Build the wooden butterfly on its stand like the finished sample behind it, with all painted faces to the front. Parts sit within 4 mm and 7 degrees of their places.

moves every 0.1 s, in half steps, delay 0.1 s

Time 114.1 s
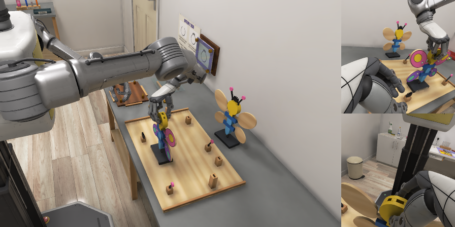C538 R500673464510593463408494462017t516534634i525567635m507567635r489547560e501586425 L449681511513564424402500483018t516466634i525432635m507432635r489457571e338618559

Rt496516495
Rt496516495
Rt496516495 Lt500501501
Rt496516495 Lt499507502i500491502m500505496
Rt496516495 Lt496521503i497476503m499518481
Rt496516495 Lt495533500i496467501m499518463
Rt496516495 Lt494534497i493471498m499513459
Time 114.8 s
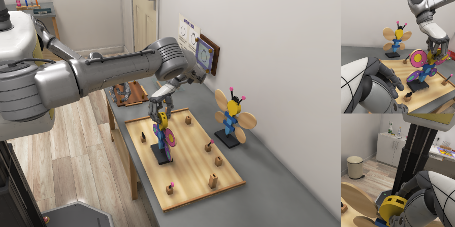C538 R500673464510593463408495462017t516534634i525567635m507567635r489547560e501587425 L449681511513564424402500483028t514475636i525421638m507441627r489457571e338618559

Rt496516495 Lt497523496i495480496m501503469
Rt496516495 Li495490497m501501486
Rt495516495 Lm501500494
Rt495516495 Lt500502500m500500497
Rt497510497i500495499m500495498 L502500495t501495501i500503501
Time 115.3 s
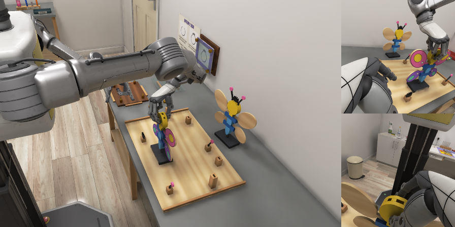C538 R500673464510593463408495462017t516534634i525567635m507567635r489547560e501587425 L449681511513564424402500483072t509509633i517389635m506454583r489457571e338618559

Rt499502500i500499500m500499500 L516510485501496497500t501491501i500507501
Rt500499500i500501500m500501500 L531522475501490497500t502488501i500510501
L546534465501484497500t502489500i500510500
Ri500501500m500501500 L558544456502480495500t502490500i500510500
Rt500500499i500501500m500501500 L566550450502480495500t502490500i500510500
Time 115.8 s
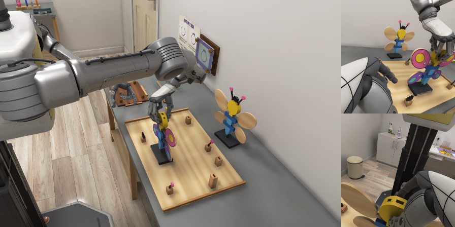C538 R500673464510593463408495462021t515532634i525569635m507568635r489547560e501587426 L456686507519564426403501476054t511497634i516400636m506453580r489457571e344625559

R497494499t500497500i500504500m500504500 L566552450502478495500t502490500i500510500
R497476503t499493500i500506500m500507500r500498504 L558552451503480497500t502490500i500510500e556568474
R496458506t499494500r500499506 L546548458502486499500t502491500i500510500
R492442507r500499506 L527538470502492499500t501492500i500511500
R493440505497504499500t500499500i500501500r500499506 L512528482t501493500i500511500
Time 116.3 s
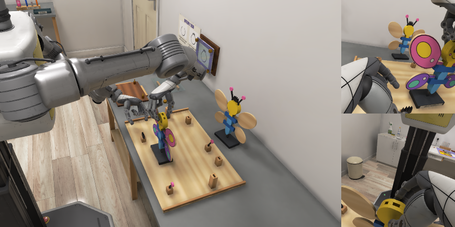C538 R500669466510593464408495462032t515526634i525574635m507575635r489545564e501583426 L473701494534563430409505460031t513482634i516416636m506453580r489457571e358643553

R494454491496518500500i500501500 L503512492t501493500i500511500
R497474475496530500500r500499503 Lt502492500i500506499
R500486468496534500500 Lt500500499i500504499
R499488466496536500500 Lt500495499i501509498m500500499r500500499
R497488465494538500500r500500501 Lt500499500i499501500m500499500r500500501
